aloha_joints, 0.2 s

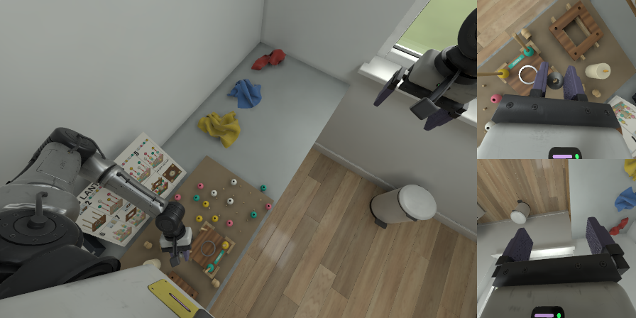R joints 97 23 -86 75 95 -98 53, 611 -109 1448, 0 0 -100, 0 100 0, 94. L joints 25 56 -101 121 64 -45 100, 59 174 1009, -51 -43 -74, -64 77 0, 29. Torso joints 746. Base. Camera 207 32 1790, 31 21 -92, 56 -83 0
[0.432, 0.976, -1.769, 2.113, 1.120, -0.790, 1.744, 0.30, 1.699, 0.394, -1.502, 1.317, 1.656, -1.714, 0.933, 1.00, 0.746, 0.000, 0.000, 0.000]

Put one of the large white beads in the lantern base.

[0.426, 0.965, -1.770, 2.090, 1.124, -0.781, 1.731, 0.20, 1.699, 0.394, -1.502, 1.317, 1.656, -1.714, 0.933, 1.00, 0.746, 0.000, 0.000, 0.000]
